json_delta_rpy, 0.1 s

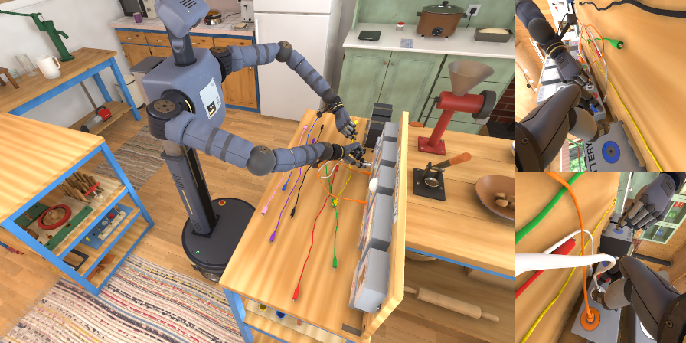R 730 72 913, 85 -8 -52, 10 99 0, 1, tips 15 35 124, 17 57 125, 7 44 64, -10 41 57, -21 40 52. L 685 257 918, 81 -8 -57, 10 100 0, 13, tips 15 -27 124, 15 -67 125, 7 -44 74, -10 -40 66, -21 -39 60. Base. Camera 585 -811 1691, -25 67 -70, 96 29 -7

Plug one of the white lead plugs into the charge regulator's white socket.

{"right": {"position": {"x": 0.3, "y": 0.8, "z": 0.6}, "rotation": {"roll": 0.0, "pitch": 0.5, "yaw": 0.0}, "grip": 0.00, "thumb": {"thumb_x": 1.2, "thumb_y": 9.3, "thumb_z": -4.9}, "index": {"index_x": 1.8, "index_y": -9.3, "index_z": -5.0}, "middle": {"middle_x": 0.0, "middle_y": 1.1, "middle_z": 0.2}, "ring": {"ring_x": 0.8, "ring_y": 1.3, "ring_z": 0.1}}}
